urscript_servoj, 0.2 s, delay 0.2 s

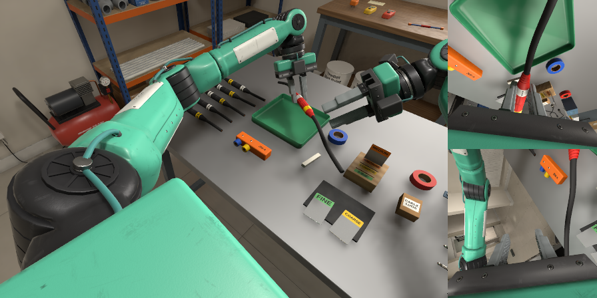R joints 73 -11 -51 55 106 -99 13, 548 225 1117, -63 54 -56, 49 -28 -82, 46. L joints 67 45 -49 63 93 -101 70, 695 396 1002, -7 -47 -88, 83 -51 20, 20. Torso joints 660. Camera 109 64 1450, 44 52 -73, 76 -65 0
servoj([1.2700, -0.1929, -0.8964, 0.9609, 1.8557, -1.7252, 0.2208]) # right
rq_move(147) # right
servoj([1.1639, 0.7941, -0.8498, 1.0956, 1.6148, -1.7680, 1.2243]) # left
rq_move(208) # left
set_torso([0.660])

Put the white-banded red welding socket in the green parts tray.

servoj([1.2700, -0.1962, -0.8959, 0.9574, 1.8576, -1.7274, 0.2197]) # right
servoj([1.2938, 0.5590, -1.0051, 0.5872, 1.4317, -1.8632, 0.8855]) # left
rq_move(254) # left
